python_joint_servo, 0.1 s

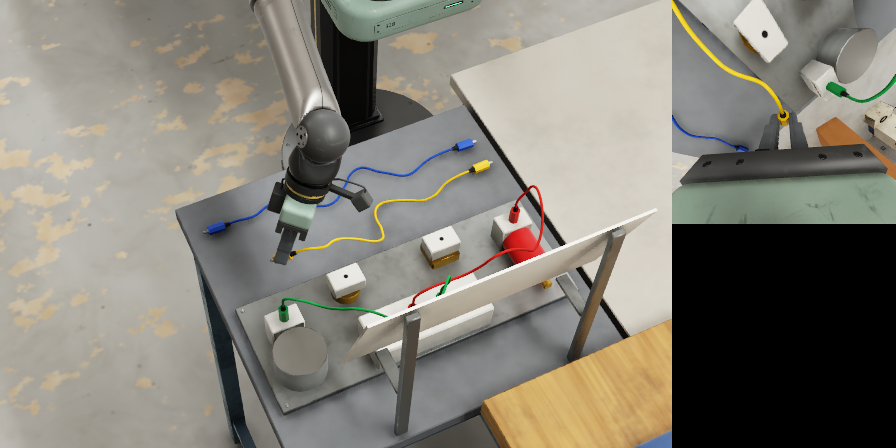R joints 61 62 62 65 105 -69 -56, 626 -438 100, 16 -38 -91, 80 -49 35, 14. Torso joints 476. Camera 1526 -732 1566, -52 22 -83, 40 92 0
arm.servo_j([1.060, 1.079, 1.090, 1.131, 1.827, -1.211, -0.973])
arm.gripper.move(0.014)
torso.move(0.476)

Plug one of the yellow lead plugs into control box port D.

arm.servo_j([1.032, 1.098, 1.138, 1.069, 1.899, -1.181, -0.810])
arm.gripper.move(0.000)
